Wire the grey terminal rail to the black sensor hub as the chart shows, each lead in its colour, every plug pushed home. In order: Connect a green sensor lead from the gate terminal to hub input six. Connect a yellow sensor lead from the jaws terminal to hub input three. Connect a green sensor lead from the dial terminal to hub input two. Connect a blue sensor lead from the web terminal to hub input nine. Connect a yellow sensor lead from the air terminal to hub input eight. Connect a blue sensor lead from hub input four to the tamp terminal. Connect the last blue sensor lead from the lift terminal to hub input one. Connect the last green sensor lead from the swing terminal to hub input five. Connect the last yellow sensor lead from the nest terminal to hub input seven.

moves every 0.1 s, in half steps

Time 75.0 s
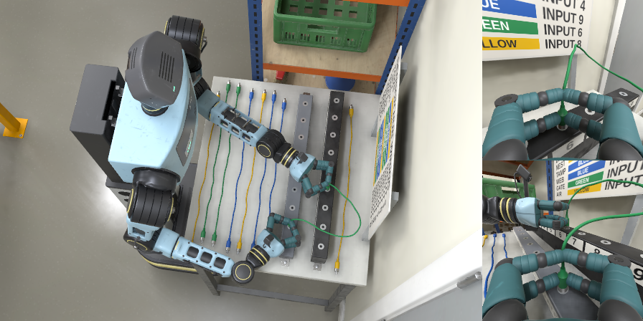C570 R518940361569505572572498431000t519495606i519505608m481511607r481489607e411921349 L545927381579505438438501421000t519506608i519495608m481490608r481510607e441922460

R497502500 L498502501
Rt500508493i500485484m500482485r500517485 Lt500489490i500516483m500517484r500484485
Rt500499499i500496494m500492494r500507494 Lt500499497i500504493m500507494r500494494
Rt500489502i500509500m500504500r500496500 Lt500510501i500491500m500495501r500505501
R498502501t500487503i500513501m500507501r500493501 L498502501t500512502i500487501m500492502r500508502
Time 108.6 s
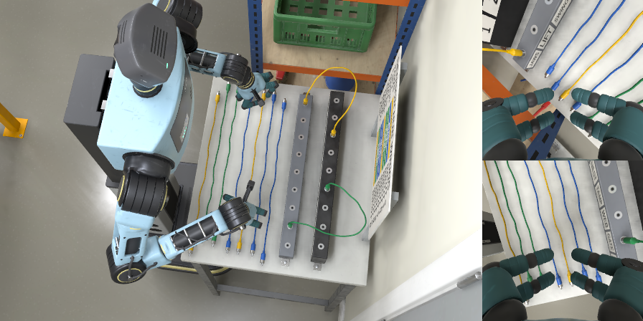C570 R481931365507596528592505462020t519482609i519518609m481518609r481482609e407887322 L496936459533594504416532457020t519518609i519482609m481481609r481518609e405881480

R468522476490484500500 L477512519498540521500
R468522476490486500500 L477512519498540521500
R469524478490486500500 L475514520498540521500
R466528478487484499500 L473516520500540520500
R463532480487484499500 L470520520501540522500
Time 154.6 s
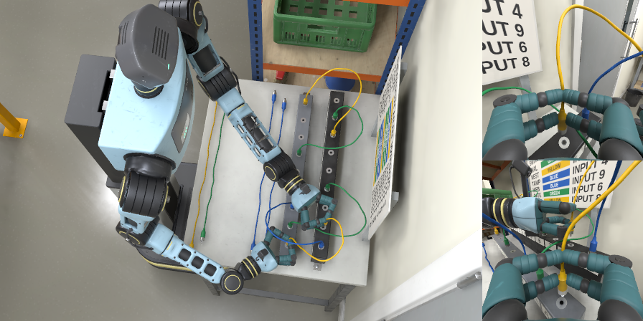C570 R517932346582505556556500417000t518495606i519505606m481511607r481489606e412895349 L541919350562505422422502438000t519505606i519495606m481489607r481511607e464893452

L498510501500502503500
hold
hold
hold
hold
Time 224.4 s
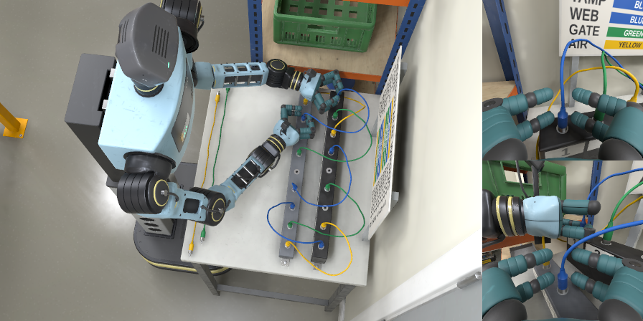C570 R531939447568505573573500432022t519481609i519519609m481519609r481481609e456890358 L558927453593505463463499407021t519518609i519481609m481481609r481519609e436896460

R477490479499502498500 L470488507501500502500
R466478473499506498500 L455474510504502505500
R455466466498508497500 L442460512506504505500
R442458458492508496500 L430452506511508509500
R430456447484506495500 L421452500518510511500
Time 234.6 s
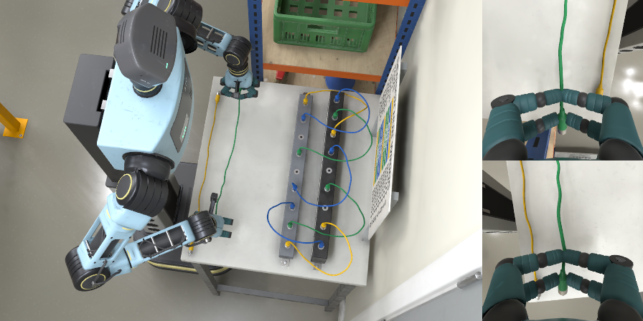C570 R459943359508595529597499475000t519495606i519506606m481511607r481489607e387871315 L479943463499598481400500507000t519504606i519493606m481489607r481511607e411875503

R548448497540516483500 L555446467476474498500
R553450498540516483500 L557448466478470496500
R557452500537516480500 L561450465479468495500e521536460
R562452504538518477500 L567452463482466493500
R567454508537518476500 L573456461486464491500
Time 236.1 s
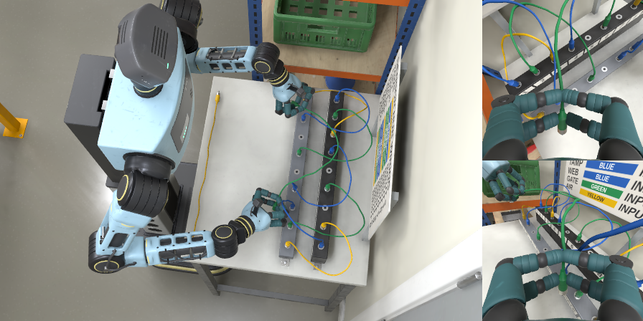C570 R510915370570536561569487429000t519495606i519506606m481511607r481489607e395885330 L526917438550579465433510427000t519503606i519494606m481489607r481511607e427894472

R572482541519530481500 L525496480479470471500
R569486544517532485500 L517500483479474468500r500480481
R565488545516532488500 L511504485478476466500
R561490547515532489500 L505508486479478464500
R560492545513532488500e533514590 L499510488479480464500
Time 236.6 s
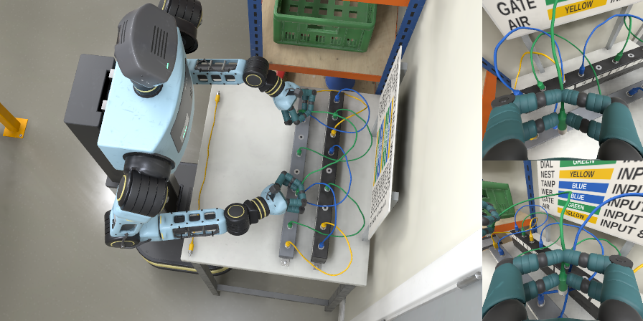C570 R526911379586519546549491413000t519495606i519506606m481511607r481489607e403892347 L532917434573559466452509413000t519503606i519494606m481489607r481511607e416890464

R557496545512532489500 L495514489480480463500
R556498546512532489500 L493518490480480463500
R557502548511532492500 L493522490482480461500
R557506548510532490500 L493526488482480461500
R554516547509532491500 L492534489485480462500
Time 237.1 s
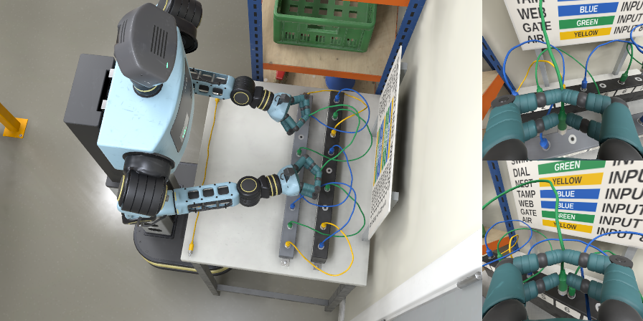C570 R540911388597508524524497403000t519495606i519506606m481511607r481489607e413894360 L532920431591529471468506405000t519503606i519494606m481489607r481511607e409886464

R550526545507530492500 L492542489487480465500
R541532539505528496500 L492548489489482471500
R531536536504522499500 L493552490491484477500
R520536527501516502500 L494548492494488485500
R510534517500510503500 L495540496496492491500
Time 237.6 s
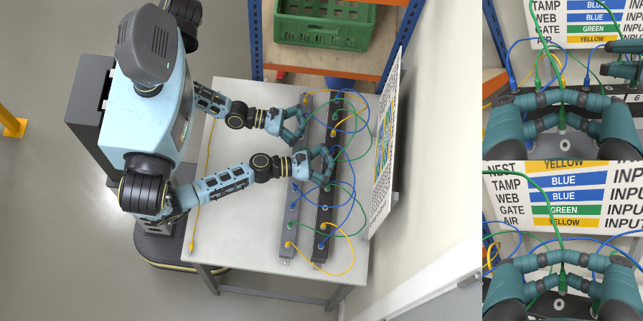C570 R550918396600504504504500400000t519495606i519506606m481511607r481489607e428896361 L531930429598506483483503402000t519503606i519494606m481489607r481511607e415889464

R501522509 L498524497498496497500
R498510504 L498510497
hold
hold
hold
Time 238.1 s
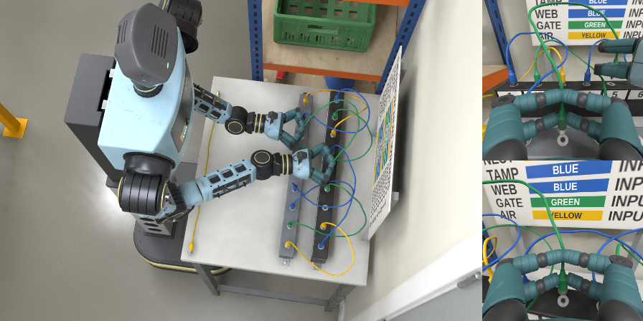C570 R550921397600505502502500400000t519495606i519506606m481511607r481489607e430895362 L531933428599505485484502401000t519503606i519494606m481489607r481511607e417890463

hold
hold
L497498500
R496498498 L496498501
hold
R497498500
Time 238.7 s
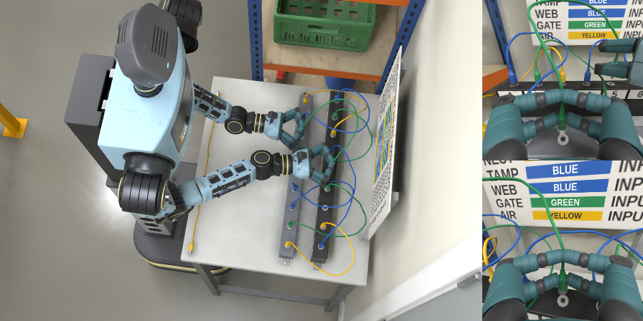C570 R550921397600505502502500400000t519496606i519506606m481511607r481489607e430895362 L530933429599505485484502401000t519503606i519494606m481489607r481511607e416890463

hold
hold
R497502500 L499502498498500501500
R497506500 L499506498
R497508500 L499510498497500500500
R497508500 L499510498
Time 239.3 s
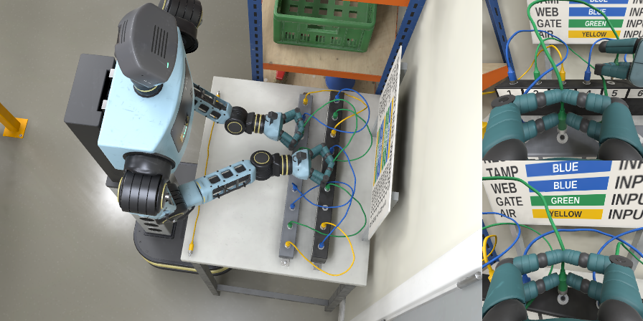C570 R550922397600505502502500400000t519496606i519506606m481511607r481489607e430896362 L530934428599505485484501401000t519503606i519494606m481489607r481511607e417890464

R497508500 L499510498
R497508500 L498508501
R497508500 L498508501
R497508500 L497508500
R497510500 L497510500
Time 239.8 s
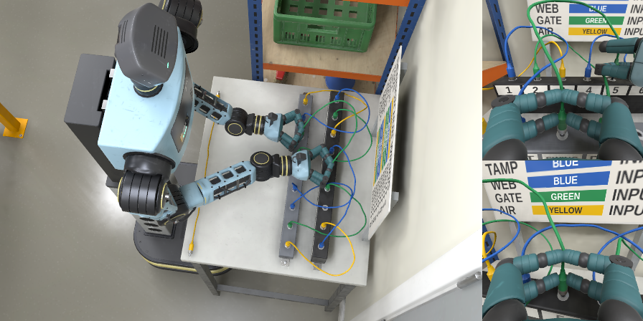C570 R549924397600505502502500400000t519496606i519506606m481511607r481489607e431896361 L530936428599505484484500401000t519503606i519494606m481489607r481511607e419891464

R499510498 L497510500
L497508500
hold
hold
R500504500 L500504500
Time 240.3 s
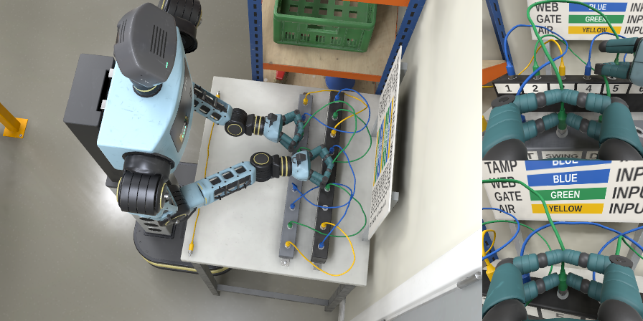C570 R549925397600505502502500400000t519496606i519506606m481511607r481489607e432896361 L530937428599505484484501401000t519503606i519494606m481489607r481511607e419891464

R500506500 L500506500
R500510500 L500510500
R500514500 L500512500
R500516500 L500514500
R500516500 L500516500
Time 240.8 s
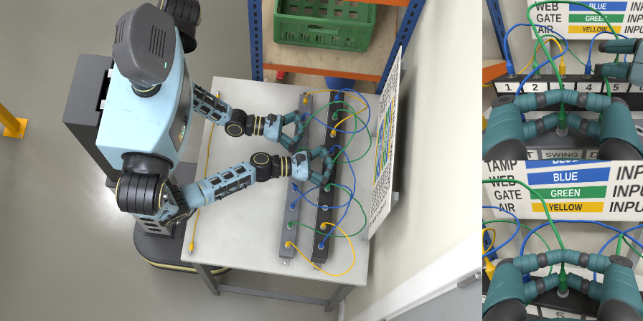C570 R549925397600505502502500400000t519496606i519506606m481511607r481489607e433895361 L530938428599504485484501401000t519503606i519494606m481489607r481511607e420892464

R500518500 L500518500
hold
L502512499
hold
Rm500480481
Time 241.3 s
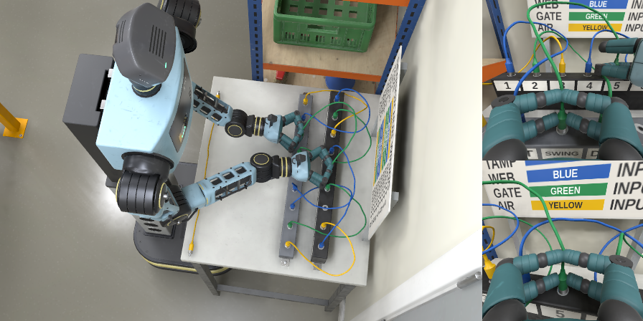C570 R549926397600505502502500400000t519496606i519506606m481511607r481489607e433896360 L530939428599504484484501401000t519503606i519494606m481489607r481511607e421892464

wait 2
R500506500 L500506500
R500504500m500480482 L500502500t500489490
Rt500506494i500488489m500485488r500515488 Lt500494494i500512489m500515488r500485487
Rt500496500i500501498m500497497r500503497 Lt500505500i500500498m500504497r500497497
Rt500488502i500511502m500506501r500494501 Lt500514503i500490503m500495502r500506502
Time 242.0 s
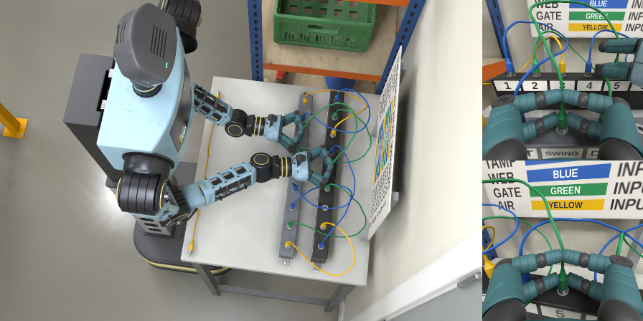C570 R549926397600505502502500400000t519493606i519507606m481512607r481488607e433896361 L530939428599505484484501401000t519506606i519492607m481488607r481512608e420892464

Rt500487503i500513503m500507502r500493502 Lt500515503i500488503m500493502r500507502
R500502500t500487503i500513503m500507502r500493502 Lt500513503i500487503m500493502r500507502
Rt500495502i500506502r500494502 Lt500505501i500493501
Rt500499500 L497498500t500500501i500498500m500499500r500502500
R494498499i500499500m500503501 L494498499t500498500i500501500
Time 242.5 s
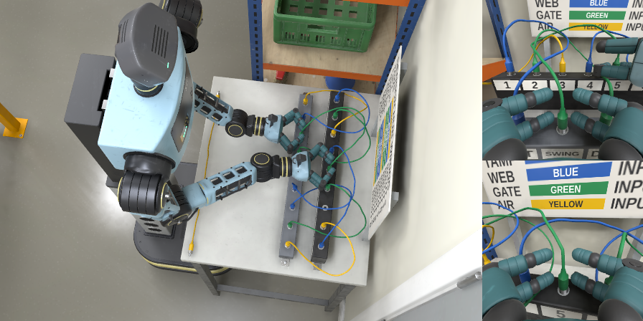C570 R550927397600505502502500400022t519481609i519519609m481519609r481480610e433896361 L530939428599505484484500401022t519519609i519481609m481481609r481519609e420892464

R483494497m500502501 L483494500m500501500r500499500
R469488498t500501500m500501501 L470490502501500502500
R453474500500498497500m500499500 L455478506502500503500
R441460501498494494500m500498500r500501500 L444470508503500508500
R432452498494488495500 L446462507506504515500
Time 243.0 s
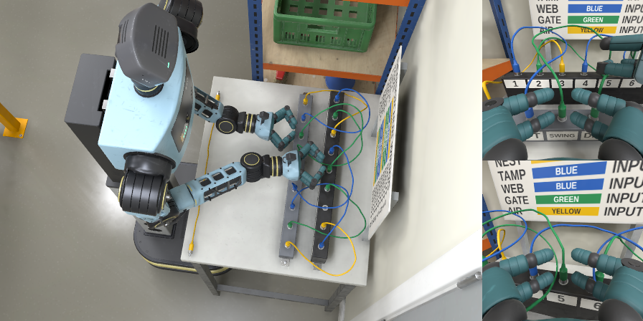C570 R541922397600504504504499400020t519482609i519518609m481519610r481480610e424896359 L522935430598509484484501401020t519518609i519482609m481482609r481518609e412888465

R428452493490482497500m500498499r500501499 L453462507509510526500
R429466490487478499500r500501499 L463468507511516532500
R431480486485476503500 L470478507512520533500
R432492485484476505500r500501500 L478486506512522533500
R435496485482478506500 L482490506512522533500
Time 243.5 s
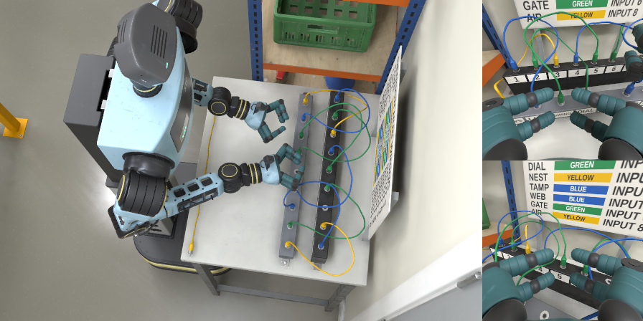C570 R525916395597508521522489403020t519482609i519518609m481517609r481481609e406893352 L514930431590535473470505405020t519518609i519482609m481482609r481518609e399879466

R435500485481478504500 L484492505513524535500
R437502484482478503500 L484494505515524534500
R437504484482478503500m500501500 L484496505518524534500e501502504
R438506483481478504500 L482498506519524533500
R437508482481480504500 L483500507519524533500
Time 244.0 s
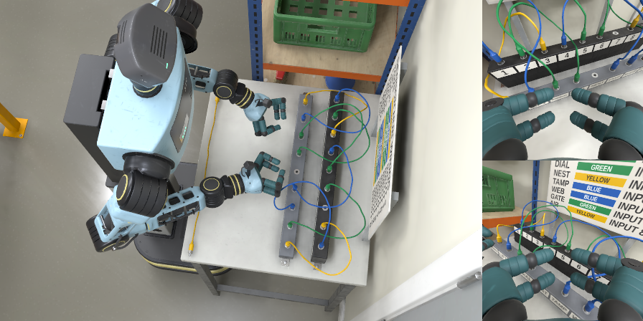C570 R510917392592517536539476411020t519482609i519518609m481518609r481482609e394887342 L510930432571561464451506413020t519518609i519482609m481482609r481518609e398878467

R437510479482480506500 L481500509520524530500
R437512479481480509500 L480502510520526530500
R438514476483478510500 L477504512520528527500
R438516473482478513500 L473506514522530526500
R438518469482478516500 L470506517520530525500
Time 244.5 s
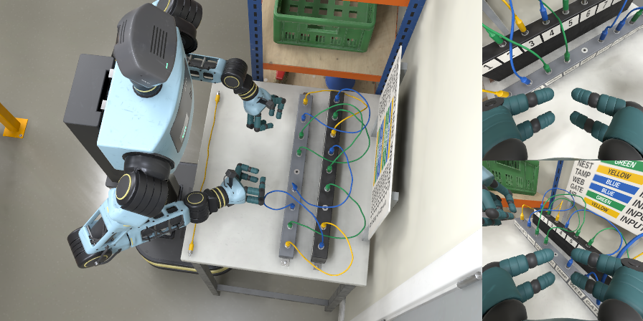C570 R495920386583530547555468423020t519482609i519518609m481518609r481482609e385879331 L504931435548580463432507427020t519518609i519482609m481482609r481518609e403882472

R438520466481480519500 L470508520522532524500
R439522463481480521500 L466510522521534522500
R441526459479480525500e466458490 L462514525521534519500
R441528456477480526500e471462494 L461514528520536517500
R444528454477480529500e478468494 L460516529518536514500
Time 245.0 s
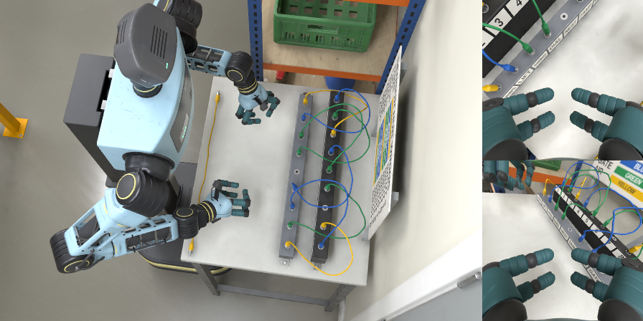C570 R480926378567552553573468439020t519482609i519518609m481518609r481482609e377868326 L495933440526591468415506448020t519518609i519482609m481482609r481518609e408884482

R447530454475480530500e486474491 L461516531515536514500
R451530454475480533500e492482489 L459516532514534512500
R456532453474482532500e498490487 L459516532513534511500
R457530455474482532500e504494485 L461518531511532509500
R457532455472482530500 L461518531510532507500
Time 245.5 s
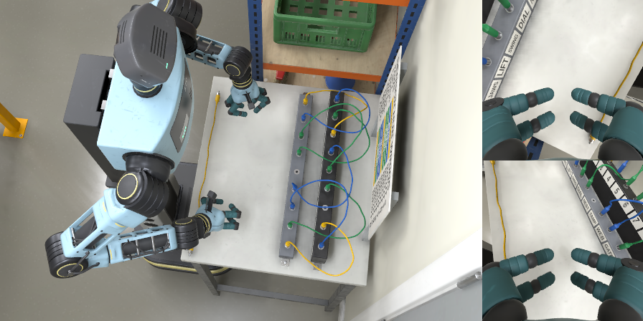C570 R468933367543575549588478457020t519482609i519518609m481518609r481482609e376864322 L485937448511596473404503473020t519518609i519482609m481482609r481518609e410881492

R458532456471482528500 L459518532512530506500
R458532459468482528500 L459518532512530506500
R456532460468482528500 L458520531514528505500
R455532461467482526500 L455522530512528503500
R453532463466482525500 L452524530514526502500
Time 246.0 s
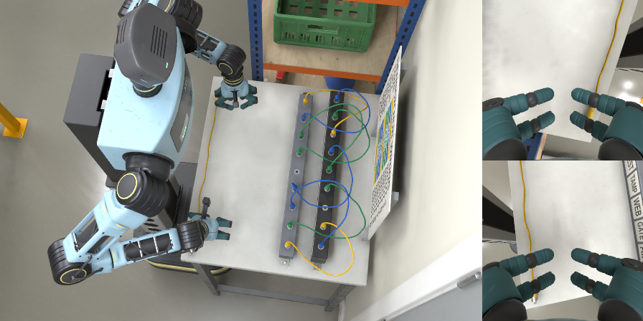C570 R457941358520592534596489475020t519482609i519518609m481518609r481482609e378863318 L475942455502598481400501496020t519518609i519482609m481482609r481518609e409875501

R451534467464484521500 L451526528515524504500
R449534470463486520500 L447528526517522503500
R450534475464488519500 L448530523517520500500
R454530481469490515500 L450528519517516500500
R459526488472492513500 L453528514514512499500
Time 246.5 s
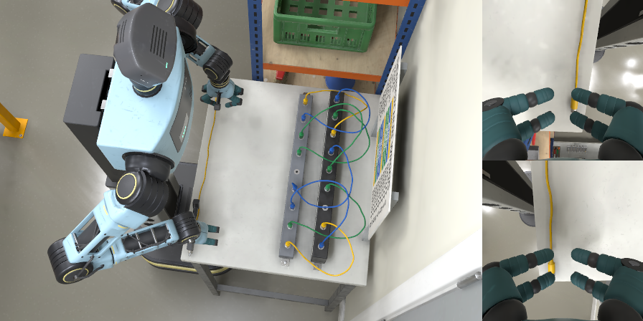C570 R446949351504599509599497487020t519482609i519518609m481518609r481482609e378864319 L463948461500600494401500512020t519518609i519482609m481482609r481518609e405868505

R465522493478496511500 L463524510512508499500
R473516497483498507500 L470518507509504499500
R486510501 L482510503507502500500
hold
hold
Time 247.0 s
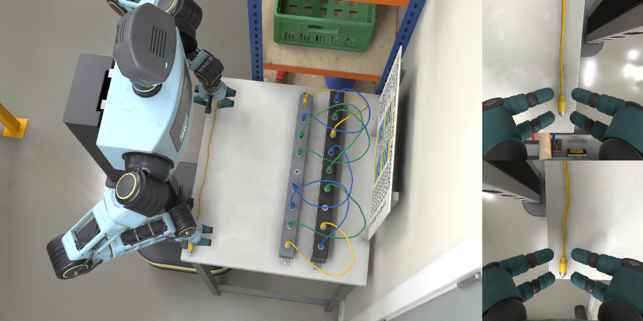C570 R441951351500600500599500488020t519482609i519518609m481518609r481482609e377865322 L458951462500600500401500515020t519518609i519482609m481482609r481518609e403866505

hold
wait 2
L503502500
R503500500 L504502502
hold
hold
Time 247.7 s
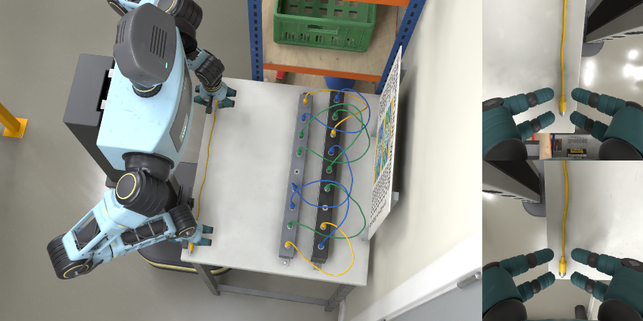C570 R441951351500600500599500488020t519482609i519518609m481518609r481482609e378866322 L459952462500600500401500515020t519518609i519482609m481482609r481518609e403866505

hold
R502516499500504500500 L502516499
R502530496500508500500 L502530499500498500500
R502540496500508500500 L502540499
R502538499 L500538500
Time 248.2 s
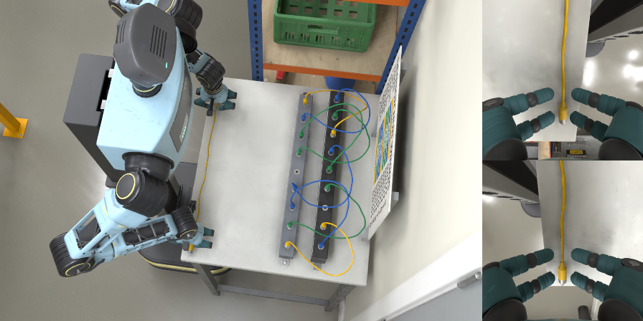C570 R441957350500600500599500485020t519482609i519518609m481518609r481482609e378868324 L459957462500600500401500514020t519518609i519482609m481482609r481518609e404868503

R502532499 L500530500
R502524499 L501522502
hold
R500508500t500505500i500495500m500495500r500505500 Lt500495500i500505500m500505500r500495500
Rm500496501
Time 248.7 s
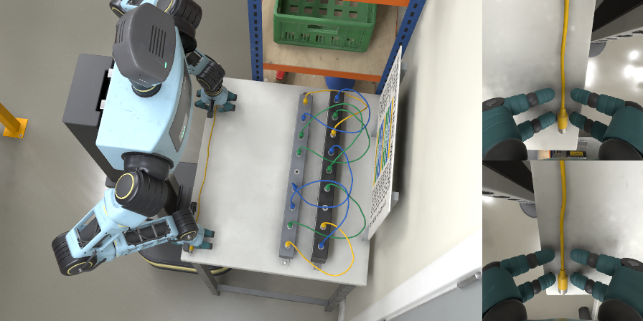C570 R441960350500600500599500484015t519485608i519516608m481516608r481484608e379869325 L459960462500600500401500514015t519515608i519484608m481484608r481515608e405870503

Rm500496501
Rt500504501i500496501m500496501r500504501 Lt500496501i500504501m500504501r500496501
Rt500504501i500496501m500501501r500499501 L500506500t500496501i500504501m500499501r500501501
Rt500504501i500496501 Lt500496501i500504501
Rt500504501i500496501 Lt500496501i500504501
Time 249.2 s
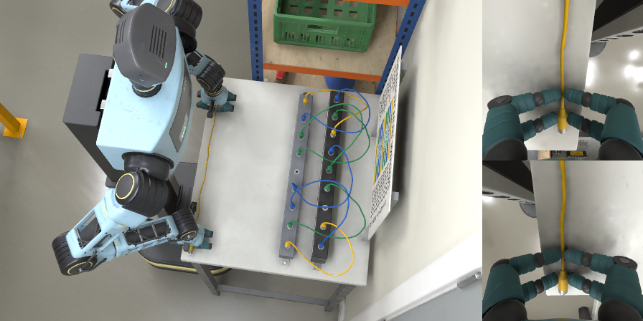C570 R441960350500600500599500484001t519492608i519509608m481514608r481487608e379869325 L459960462500600500401500514002t519508608i519491608m481486608r481513608e404870503

Rt500504501i500496501 Lt500496501i500504501
Rt500504501i500496501 Lt500496501i500504501
Rt500504501i500496501 Lt500496501i500504501
Rt500505496i500492494m500492495r500508495 Lt500498498i500504497m500505498r500495498
Rt500510491i500484486m500483487r500517487 L503508500t500492493i500513489m500514490r500486490
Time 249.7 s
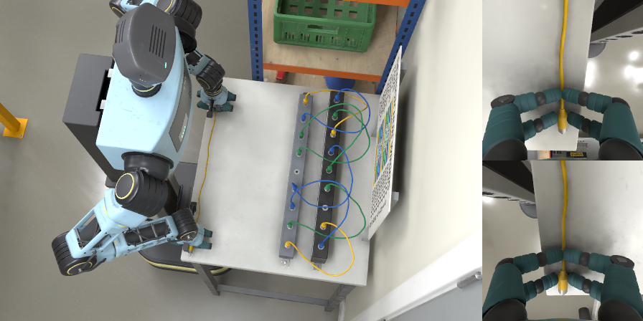C570 R441960350500600501599500484000t519495608i519508608m481513607r481488607e379869325 L459960462500600499401500514000t519506609i519492608m481487608r481513608e404870503

Rt500514486i500479478m500478480r500522480 Lt500487487i500520480m500521482r500479482
Rm500480482 Lt500486487i500521479m500521481r500479481
R502502499i500480480r500519482 Li500519481m500520482r500480482
R500496500t500512489i500481481 L500496500
R501488502 L500488497
R502478503 L500478497
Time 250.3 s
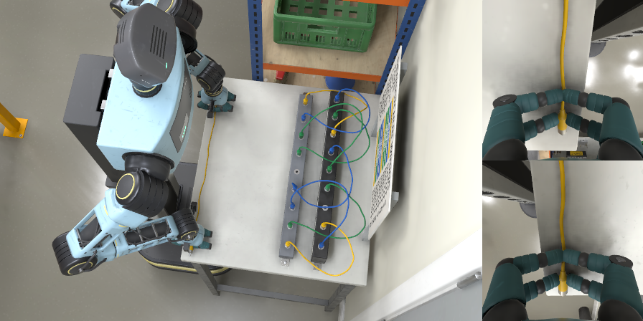C570 R441960350500600500599500484000t519495607i519506607m481511607r481489607e379869325 L459960462500600500401500514000t519505607i519495607m481489607r481511607e404870503

R502472503 L499472496
R501472504 L499474496
R500478503 L500478497
R501486502 L502486499
L502494499
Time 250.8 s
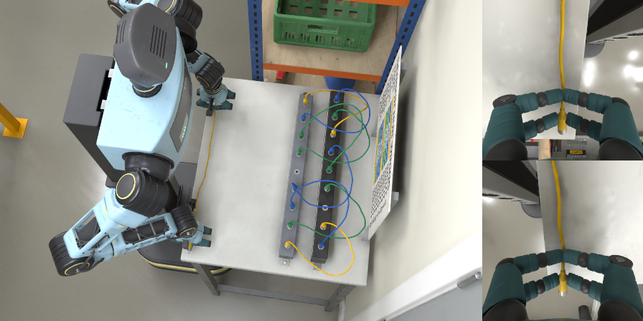C570 R441954351500600500599500484000t519495607i519506607m481511607r481489607e378867324 L459954461500600500401500514000t519505607i519495607m481489607r481511607e403868503

hold
hold
hold
R506496501504502499500 L505494496496498501500
R512488499510504497500 L511488492490496500500
R520480497519508496500 L521478487483492500500
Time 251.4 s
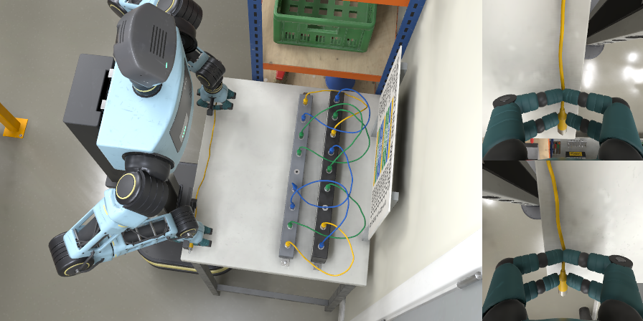C570 R442953351501600503599500483000t519495607i519506607m481511607r481489607e378867323 L459953461500600497401500513000t519505607i519495607m481489607r481511607e403868504

R532472496526510496500 L529472482477488499500
R542466497534512492500 L537464476470484500500
R550460501539514492500 L544460473466482498500
R554456503539516489500 L548458470462480495500
R558454505538516487500 L551458468462478493500
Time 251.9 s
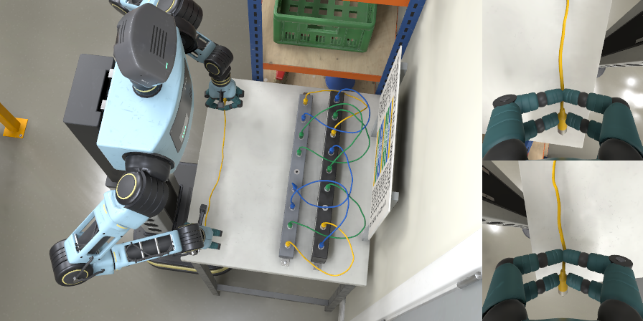C570 R452945352508596528596500473000t519496607i519506607m481511607r481489607e379864318 L468945455503597475400503500000t519505607i519495607m481489607r481511607e404867505

R559454506537516486500 L552458470462476493500
R561456510534518485500 L552460470463474490500
R564458513533518484500 L554462468463474487500
R565460515530518483500 L554464468467474485500t500488489
R566460516527518483500 L555464467467472482500
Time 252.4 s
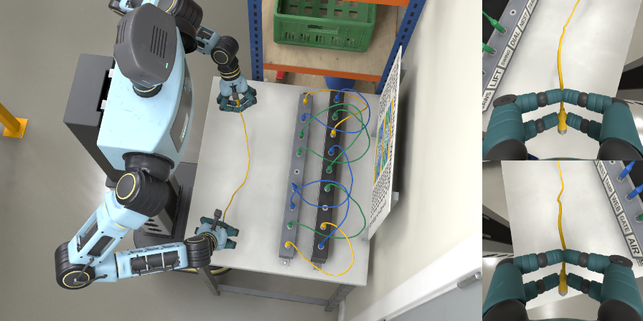C570 R466934354523584550592498460000t519496607i519506607m481511607r481489607e381866316 L480935447517585450402508479000t519504607i519495607m481489607r481511607e403868503

R569460519525518484500 L555466467469472481500
R570462521524518482500 L555466467470472480500
R569462524521518482500 L556468469471472477500
R570462525520520480500 L556470469472470476500
R570462528519520481500 L554472468474470474500
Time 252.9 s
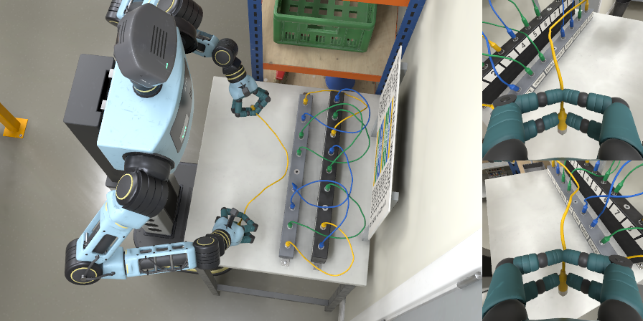C570 R482925359542569559584494447000t519496607i519506607m481511607r481489607e385873320 L493927439542567439412515456000t519504607i519495607m481489607r481511607e400871496

R573462529519520481500 L554474466478470474500
R576462529517520480500 L554474466478470474500
R578462530517522480500 L556474462480470473500
R578464530516524478500e524542554 L555476460480468473500
R580464528518528477500 L554478456482468471500
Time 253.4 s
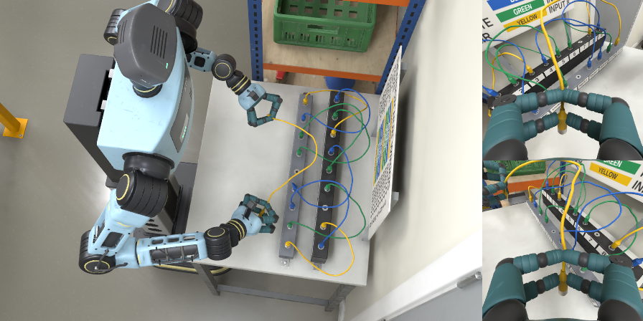C570 R500916366561554559573491433000t519495607i519506607m481511607r481489607e391882329 L507921431568545442429522433000t519504607i519495607m481489607r481511607e399875484

R582464527517530475500 L550480454482468471500
R582466524517532475500 L548484450483470473500
R580470521517534475500 L543488451484470477500
R575476517517536475500 L538494450484472482500
R569480514517538475500 L532496449484474485500
